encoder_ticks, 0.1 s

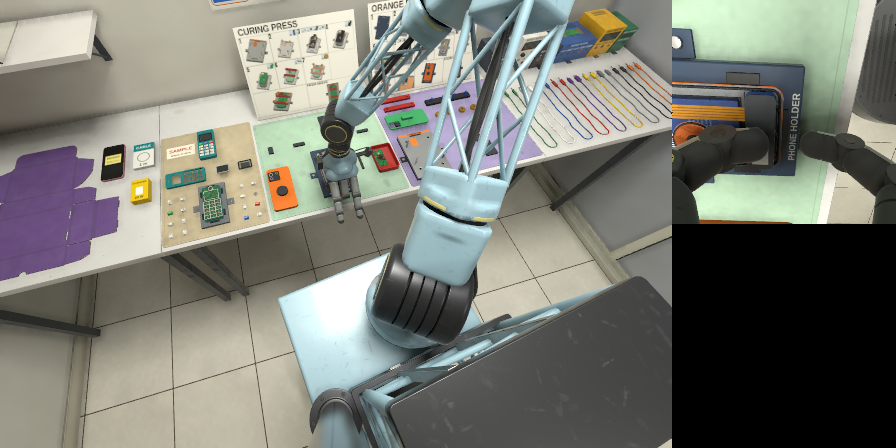R joints 45 41 44 135 -67 30 -118, 502 -48 26, -1 0 -100, -99 13 1, 23, tips 0 -24 156, 30 124 157, 0 23 160, -30 124 157. Torso joints 501. Base. Camera -2 178 831, 42 -18 -89, -39 -92 0
2555,2518,2550,3584,1291,2394,710,23,0,-24,156,30,124,157,0,23,160,-30,124,157,501,0,0,2048

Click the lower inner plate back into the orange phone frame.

2565,2515,2570,3581,1324,2413,686,26,0,-27,161,30,124,157,0,23,160,-30,124,157,501,0,0,2048
